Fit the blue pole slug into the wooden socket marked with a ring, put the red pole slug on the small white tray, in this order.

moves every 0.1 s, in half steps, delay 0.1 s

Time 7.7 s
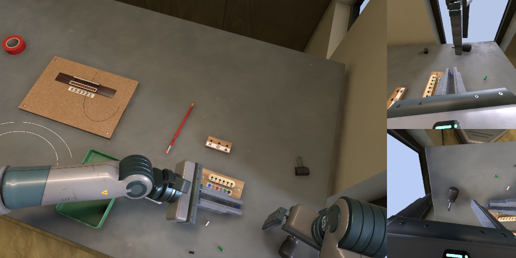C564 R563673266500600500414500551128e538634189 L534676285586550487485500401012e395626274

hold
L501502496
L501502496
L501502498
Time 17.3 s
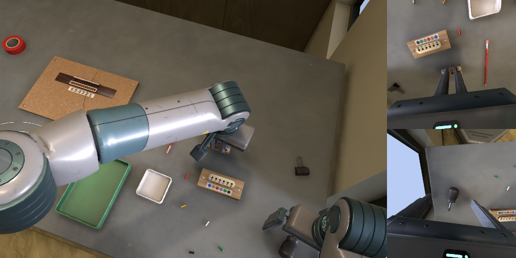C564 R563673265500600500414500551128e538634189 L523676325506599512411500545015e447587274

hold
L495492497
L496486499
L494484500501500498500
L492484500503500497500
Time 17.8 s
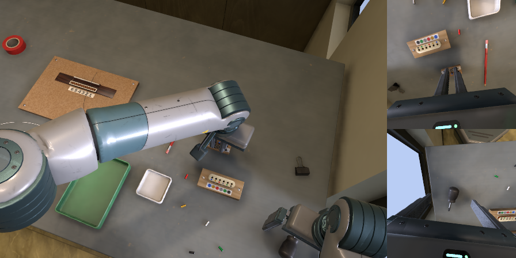C564 R563673265500600500414500551128e538634189 L523675325506599513411500545015e447586275

L486488503
L483492506
L483498508
L487500505
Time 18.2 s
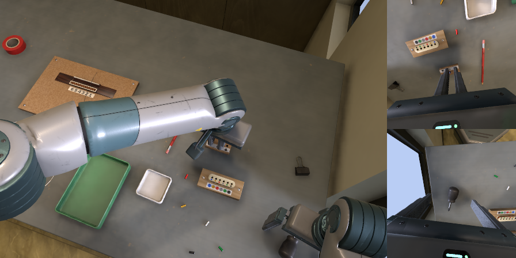C564 R563673266500600500414500551128e538634189 L521674326507599514411500545015e443585278

L490502502
L494502500
L496504499
hold
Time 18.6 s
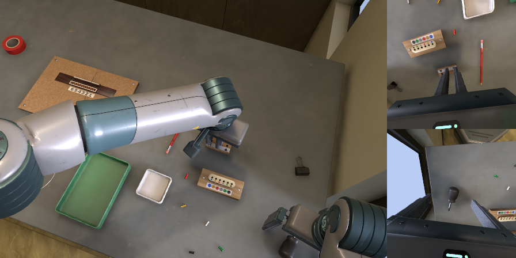C564 R563673265500600500414500551128e538634189 L520675327507599514411500545015e442586278

L497502497
hold
L497500497
hold
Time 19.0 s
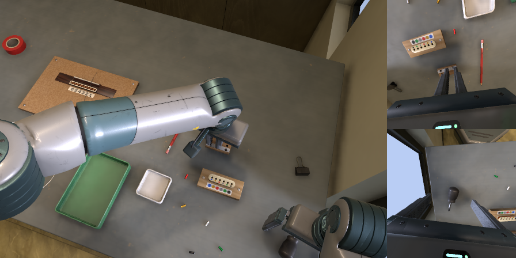C564 R563673265500600500414500551128e538634189 L520675327507599514411500545015e442586278

hold
L497492497
L494482493500500500504
L485468481498500500500
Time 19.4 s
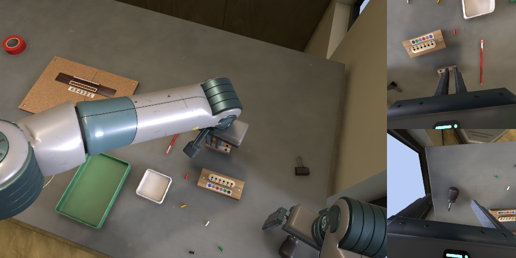C564 R563673265500600500414500551128e538634189 L520674327507599514411500545015e442585278

L471460466495500503508
L450464440489500505500
L430472418485500508500
L421488404482500509500
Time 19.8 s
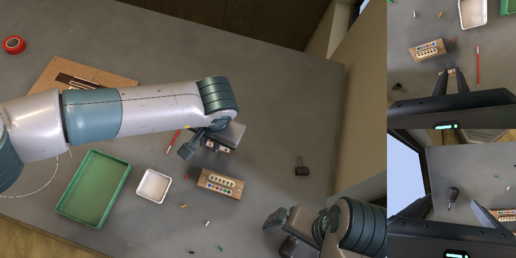C564 R563673265500600500414500551128e538634189 L516669321506599511411500545023e436582283

L421498404482502509500
L435514421483502508500
L453526444
L473530466493500504500
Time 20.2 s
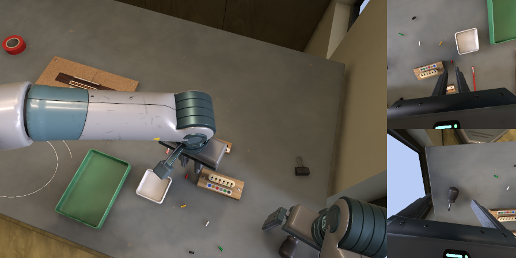C564 R563673265500600500414500551128e538634189 L504670307501600502411500546023e421582289

L485526481
L494516491
hold
hold
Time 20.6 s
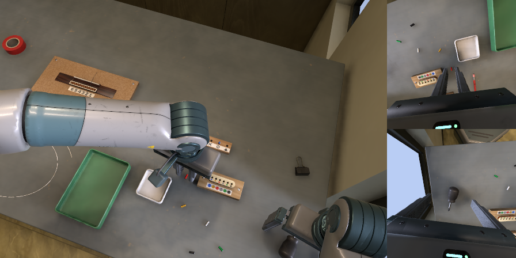C564 R563673266500600500414500551128e538634189 L502674305500600500411500545023e420584289

hold
hold
hold
L500498498
L502500500
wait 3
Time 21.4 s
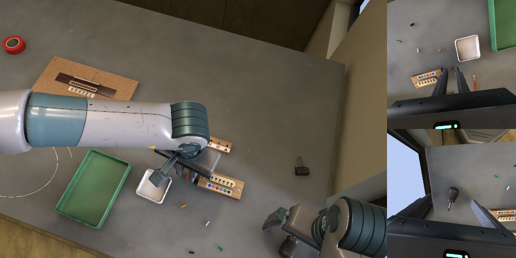C564 R563673266500600500414500551128e538634189 L502674305500600500411500545023e421585289

hold
L498504499500500500491
L500510498500502500500
L500518498
L500522498
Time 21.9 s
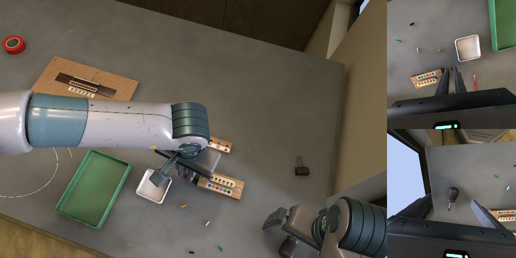C564 R563673265500600500414500551128e538634189 L502675305500600500411500546014e421585288

L500522498
L500518498
L500512498
hold
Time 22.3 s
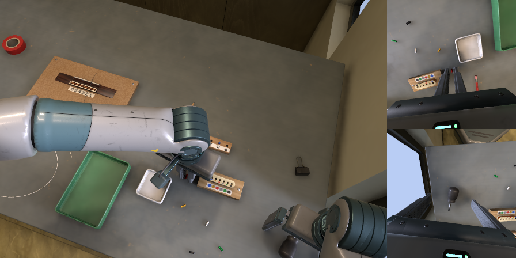C564 R563673265500600500414500551128e538634189 L503679305500600500411500546014e422587288

hold
hold
L498498499500500500486
hold
